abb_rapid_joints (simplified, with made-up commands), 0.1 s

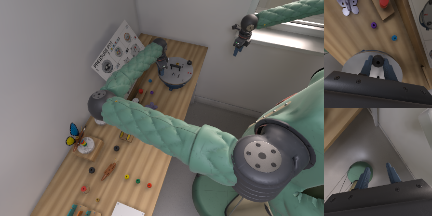R joints 91 76 -114 121 -103 70 40, 587 -445 177, 0 1 -100, 13 -99 -1, 45. L joints 77 26 -97 90 78 -77 143, 801 14 134, 0 0 -100, 97 -23 0, 30. Torso joints 833. Base. Camera 126 475 1073, 42 -28 -86, -61 -79 -4
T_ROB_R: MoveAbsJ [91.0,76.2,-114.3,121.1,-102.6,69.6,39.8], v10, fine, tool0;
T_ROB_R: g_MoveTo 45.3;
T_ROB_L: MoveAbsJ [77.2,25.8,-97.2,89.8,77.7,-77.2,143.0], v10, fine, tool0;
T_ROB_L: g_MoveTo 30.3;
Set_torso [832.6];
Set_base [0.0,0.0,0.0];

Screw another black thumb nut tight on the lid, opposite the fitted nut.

T_ROB_L: MoveAbsJ [76.9,25.8,-97.3,89.6,77.4,-76.9,142.9], v40, fine, tool0;
T_ROB_L: g_MoveTo 0.0;
